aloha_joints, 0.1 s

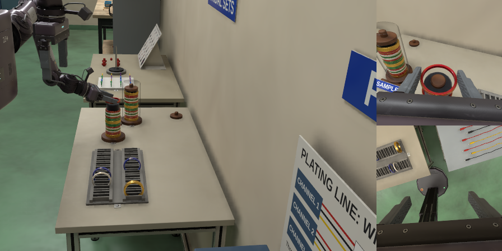R joints -16 147 60 118 -80 60 162, 348 -141 548, 0 0 -100, 0 -100 0, 110. L joints 44 104 -123 100 54 -17 -82, 312 646 191, 81 42 -40, 45 -89 -1, 68. Torso joints 922. Base. Camera 737 -1193 858, -4 92 -39, 100 6 5
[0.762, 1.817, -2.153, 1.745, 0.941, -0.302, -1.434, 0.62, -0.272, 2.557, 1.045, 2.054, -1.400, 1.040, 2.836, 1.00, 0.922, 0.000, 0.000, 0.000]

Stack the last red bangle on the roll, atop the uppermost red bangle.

[0.753, 1.744, -2.192, 1.685, 0.988, -0.332, -1.412, 0.55, -0.272, 2.558, 1.046, 2.053, -1.400, 1.040, 2.836, 1.00, 0.922, 0.000, 0.000, 0.000]
